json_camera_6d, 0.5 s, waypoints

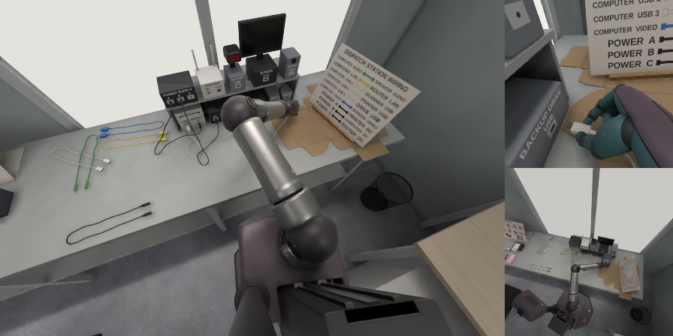R 183 -332 994, -19 -19 96, 96 -25 14, 3, tips 18 35 124, 15 60 125, 6 45 62, -10 43 56, -22 42 51. Base. Head -6 61. Camera 753, 0 -49 -87
{"arm": {"position": [0.183, -0.332, 0.994], "rotation": [-0.212, -0.950, -0.230, 0.959, -0.248, 0.140], "gripper": 0.003, "thumb": [0.018, 0.035, 0.124], "index": [0.015, 0.060, 0.125], "middle": [0.006, 0.045, 0.062], "ring": [-0.010, 0.043, 0.056], "little": [-0.022, 0.042, 0.051]}, "base": [0.000, 0.000, 0.000], "head": [-0.111, 1.061]}

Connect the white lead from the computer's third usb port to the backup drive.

{"arm": {"position": [0.177, -0.337, 1.004], "rotation": [-0.214, -0.949, -0.231, 0.959, -0.249, 0.135], "gripper": 0.000, "thumb": [0.017, 0.046, 0.121], "index": [0.017, 0.048, 0.121], "middle": [0.006, 0.045, 0.063], "ring": [-0.010, 0.043, 0.056], "little": [-0.022, 0.042, 0.051]}, "base": [0.000, 0.000, 0.000], "head": [-0.111, 1.061]}
